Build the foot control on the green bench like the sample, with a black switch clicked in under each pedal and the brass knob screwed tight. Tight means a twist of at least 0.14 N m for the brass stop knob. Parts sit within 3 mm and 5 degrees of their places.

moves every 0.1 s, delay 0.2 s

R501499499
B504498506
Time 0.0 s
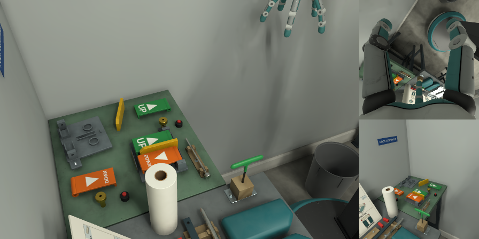C543 R587614483500600500520500402158t500410647i585472647m553573647r447573647l415472647e631479427

B514493519
R498500500 B527486535
B536482547
R495502501 B539481551
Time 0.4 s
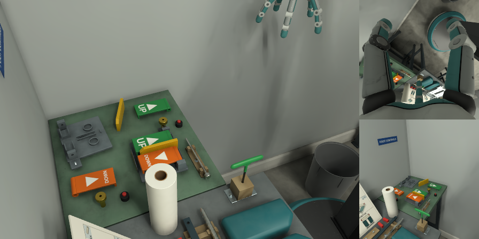C543 R577613480499600500526500403158t500410647i585472647m553573647r447573647l415472647e623479426

B535483546
B525488534
B512494517
B502496509
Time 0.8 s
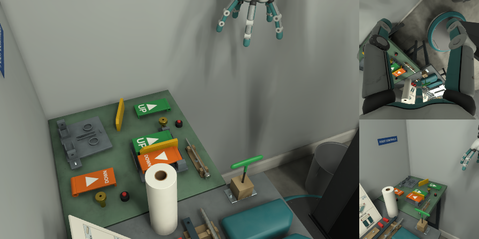C543 R548615470501600500539500408158t500410647i585472647m553573647r447573647l415472647e604479423

B497489515
B496478529
B497468542
B498460553
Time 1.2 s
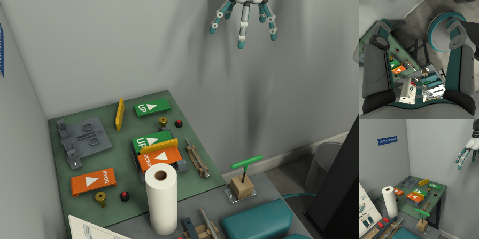C543 R543614469500600500545500411158t500410647i585472647m553573647r447573647l415472647e601479426

B498453561
B497449568
B497447572
B497446573
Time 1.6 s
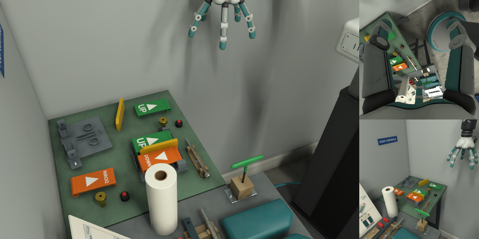C543 R526614468500600500559500420158t500410647i585472647m553573647r447573647l415472647e590479435

B497447572
B498450568
B498455561
B498461552
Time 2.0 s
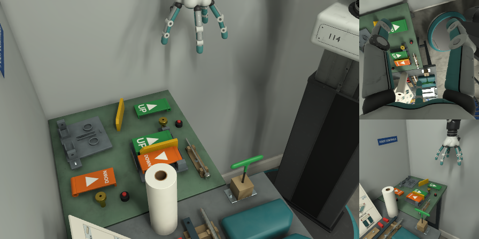C543 R505614461500600500576500435158t500410647i585472647m553573647r447573647l415472647e575479443

B497469542
B498479530
B499489517
hold
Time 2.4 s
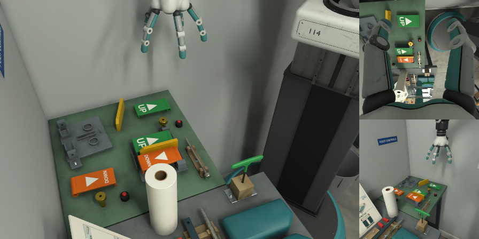C543 R494614455500600500584500445158t500410647i585472647m553573647r447573647l415472647e566479447

hold
hold
hold
hold
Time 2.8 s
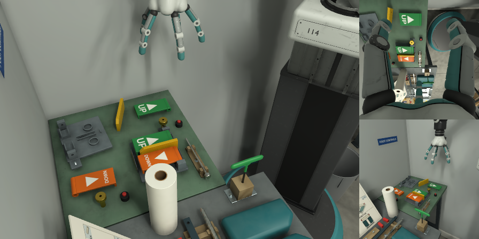C543 R494614454500600500584500446158t500410647i585472647m553573647r447573647l415472647e565479447

hold
hold
hold
R501500500
R501504500e500505500
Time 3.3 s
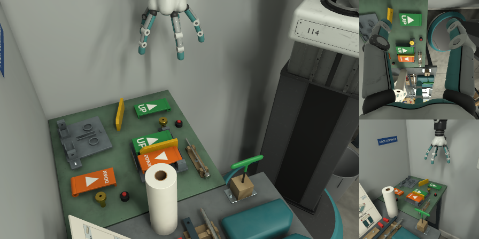C543 R493614454500600500584500446158t500410647i585472647m553573647r447573647l415472647e565479447

R501510500e500511500
R501515500e501516500
R501519500e499520500
R501524500e497522500
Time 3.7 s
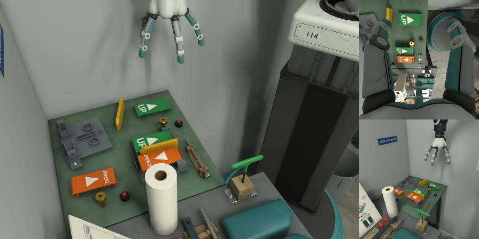C543 R493620454500600500584500446158t500410647i585472647m553573647r447573647l415472647e565483447

R500524500e497522500
R500522500e499521500
R501520500e500520500
R501518500e501519500
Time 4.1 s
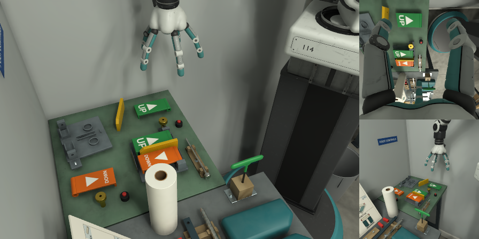C543 R493629454500600500584500446158t500410647i585472647m553573647r447573647l415472647e563493447

R501517500e501519500
R501519500e500520500
R501519500e500520500
R500518500e500520500
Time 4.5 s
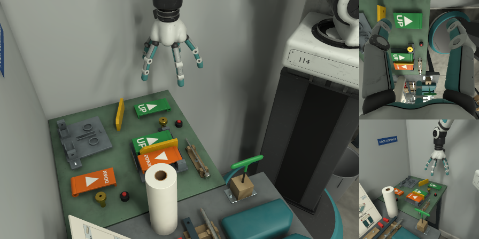C543 R493638454500600500584500446158t500410647i585472647m553573647r447573647l415472647e564502447

R500518500e500520500
R501519500e500520500
R501519500e501520500
R501520500e500521500
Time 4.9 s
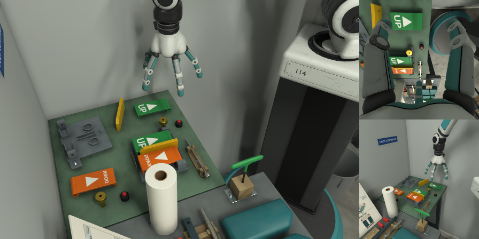C543 R493647454500600500584500446158t500410647i585472647m553573647r447573647l415472647e564511447

R501520500e500521500
R501519500e500520500
R500517500e501519500
R500514500e503518500
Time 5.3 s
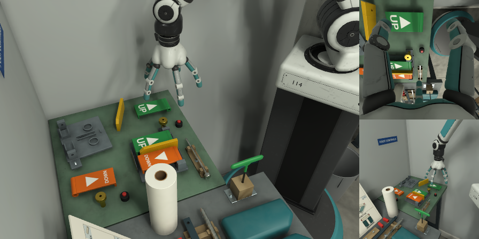C543 R493656454500600500584500446158t500410647i585472647m553573647r447573647l415472647e564520447

R501509500e504513499
hold
hold
hold
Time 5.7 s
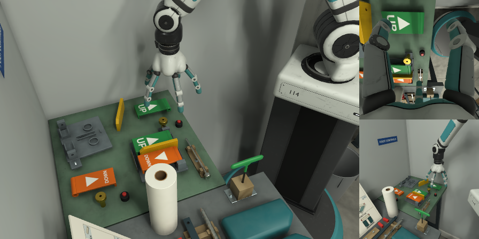C543 R493660454500600500584500446158t500410647i585472647m553573647r447573647l415472647e565525447

hold
hold
R501493499500503500500t500502500i498501500m499499500r501499500l502501500
R502485498500506500500t500505500i495502500m497496500r503496500l505502500
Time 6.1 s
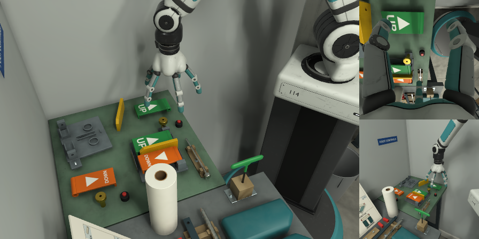C543 R493660454500600500584500446158t500410647i585472647m553573647r447573647l415472647e565525447

R503478498500508500500t500508500i492503500m495493500r505493500l508503500
R504474496500510500500t500510500i491503500m494492500r506492500l509503500
R508479491500511500500t500509500i491503500m494492500r506492500l509503500
R513490486500512500500t500507500i491503500m494492500r506492500l509503500
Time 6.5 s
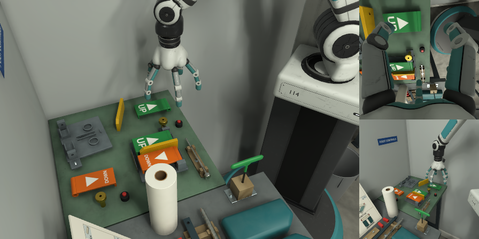C543 R494651453500600500577500436146t500419647i577475647m547565647r453565647l423475647e571522446

R512507488500513500500t500506500i490503500m494492500r506492500l510503500
R507520493500512500500t500506500i490503500m494491500r506491500l510503500
R503528497500511500500t500506500i490503500m494491500r506491500l510503500
R501529499500511500500t500507500i490503500m494491500r506491500l510503500
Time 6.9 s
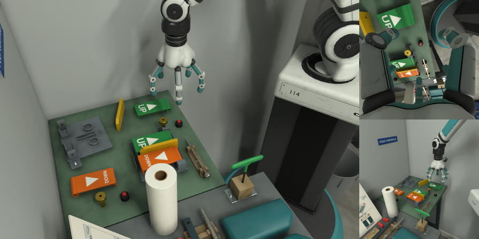C543 R499653448500600500564500423123t500428647i565479647m540555647r460555647l435479647e573521444

R502528499499511500500t500508500i489503500m493491500r507491500l511503500
R502528499499511500500t500508500i489503500m493491500r507491500l511503500
R502528499500511500500t500508500i489504500m493491500r507491500l511504500
R501527499500510500500t500508500i489504500m493491500r507491500l511504500
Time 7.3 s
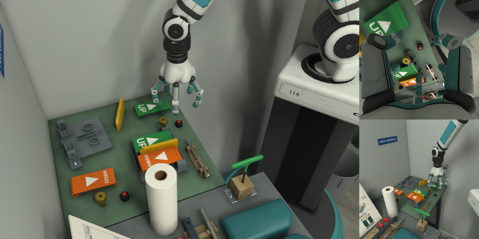C543 R499668448500600500547499412096t500439647i551483647m531543647r469543647l449483647e564525445

R501523499500508501500t500508500i489504500m493491500r507491500l511504500
R502517499500507501500t500509500i489504500m493490500r507490500l511504500
R502509499t500510500i489504500m493490500r507490500l511504500
Rt500511500i489504500m493490500r507490500l511504500
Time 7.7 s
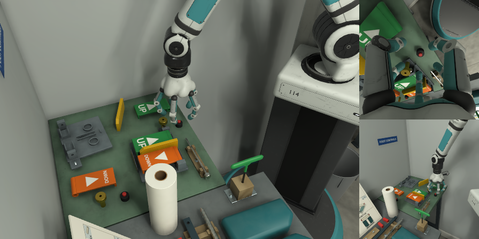C543 R500677447500600500536500407070t500450647i538488647m523532647r477532647l462488647e557530445

Rt500511499i494502499m496495499r504495499l506502499
Rt500511499i494502499m497495499r503495499l506502499
Rt500511500
Rt500503500i498500500m499498500r501499500l502500500
